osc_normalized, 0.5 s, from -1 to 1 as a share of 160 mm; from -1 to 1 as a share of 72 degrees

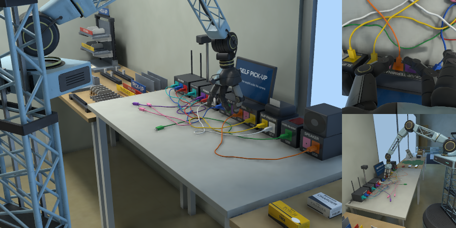R 731 -364 78, 3 -10 -99, 37 93 -9, 24, tips 0 -25 175, 30 114 165, 0 22 177, -30 115 165. Base. Camera -932 -1194 705, 78 53 -33, 55 -83 -4

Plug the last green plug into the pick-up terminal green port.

[-0.343, 0.391, 0.269, 0.009, -0.012, -0.612, 0.67, 0.000, 0.000, 0.000, 0.000, 0.030, -0.023, 0.000, 0.000, 0.000, 0.000, 0.043, -0.038, 0.000, 0.000, 0.000]
